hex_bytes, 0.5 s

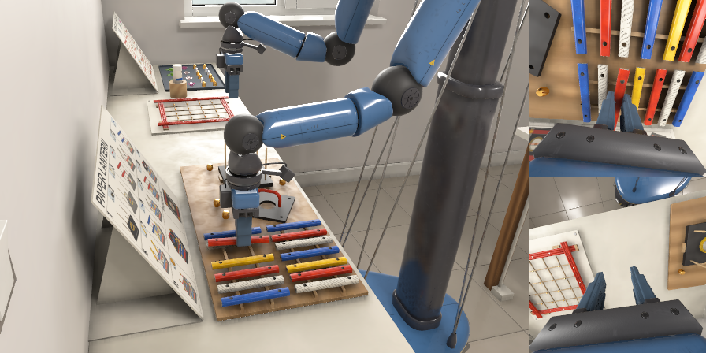R -88 443 1393, 0 100 0, 26 0 -97, 45. L -27 553 785, 0 100 -1, 15 -1 -99, 15. Base. Camera 611, 1 47 88, 100 -3 0

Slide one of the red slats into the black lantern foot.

8008008008008008008547F45FB60280C7F8C86E5E800800800
